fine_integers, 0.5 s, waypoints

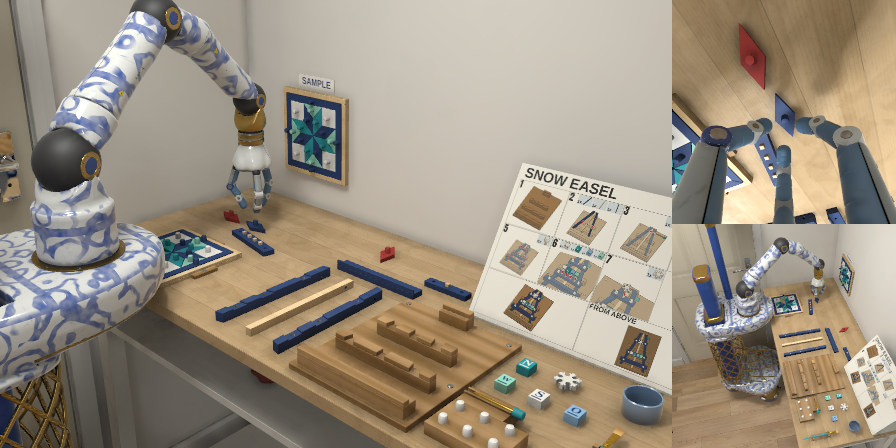R 570 125 64, 0 0 -100, 55 -84 0, 32, tips 0 -24 146, 21 12 146, -21 12 146. Base. Camera -521 -1190 696, 67 64 -37, 69 -72 0
56980,12481,6357,-30104,-8936,-5,3209,0,-2386,14610,2103,1161,14614,-2105,1205,14616,0,0,0

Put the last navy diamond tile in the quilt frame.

57147,12502,5773,-30270,-8454,-78,3089,0,-2285,14612,1999,1155,14616,-2000,1149,14617,8,10,0
